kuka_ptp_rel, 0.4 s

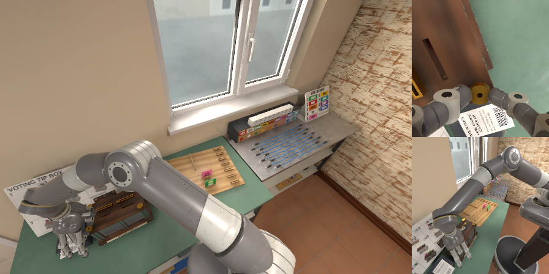R joints -48 60 33 72 -52 68 -108, 325 619 183, 0 -1 -100, -100 9 0, 18, tips 0 -23 175, 30 95 176, 0 19 176, -30 95 176. Torso joints 871. Base. Camera 20 144 963, 71 -11 -70, -16 -99 0

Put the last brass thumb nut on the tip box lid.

PTP_REL {A1 -1.82, A2 -1.12, A3 -4.12, A4 -0.02, A5 5.58, A6 -1.70, A7 27.29}
GRIP(3.4)
